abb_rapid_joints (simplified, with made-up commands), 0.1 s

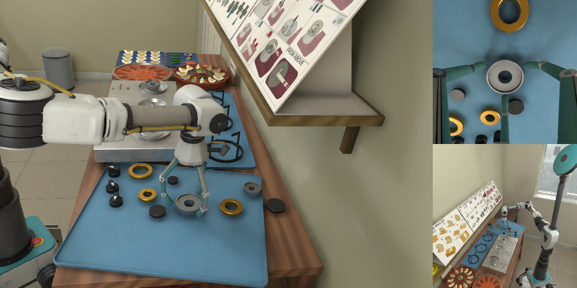R joints 74 100 -81 91 -87 79 -30, 360 -618 25, 0 0 -100, -93 -35 0, 86, tips 0 -49 199, 42 25 199, -43 24 199. Torso joints 304. Base. Camera -122 -1160 665, 61 59 -53, 72 -69 8
MoveAbsJ [73.6,100.2,-81.0,90.8,-87.1,78.5,-30.1], v10, fine, tool0;
g_MoveTo 85.5;
Set_thumb [0.0,-49.2,198.8];
Set_index [42.5,24.7,199.0];
Set_middle [-42.6,24.5,199.3];
Set_torso [304.1];
Set_base [0.0,0.0,0.0];

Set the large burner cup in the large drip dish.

MoveAbsJ [73.5,100.1,-81.2,90.7,-87.0,78.4,-30.2], v20, fine, tool0;
g_MoveTo 85.0;
Set_thumb [0.0,-47.8,198.8];
Set_index [41.6,23.8,199.0];
Set_middle [-41.3,24.0,199.3];
Set_base [0.0,-0.2,0.0];
